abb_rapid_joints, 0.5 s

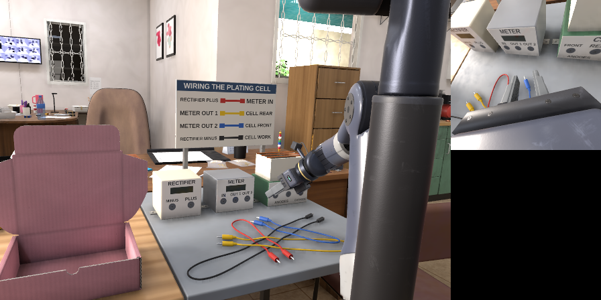R joints 29 22 87 52 53 -81, 575 -121 95, 67 35 -65, 45 -89 -2, 31. Torso joints 218. Base. Camera -258 402 396, 90 -39 -18, -39 -92 3
MoveAbsJ [28.7,21.5,86.6,52.4,53.1,-80.6], vmax, fine, tool0;
g_MoveTo 30.7;
Set_torso [218.4];
Set_base [0.0,0.0,0.0];

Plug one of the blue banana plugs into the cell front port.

MoveAbsJ [27.1,22.8,89.9,55.0,48.7,-84.6], vmax, fine, tool0;
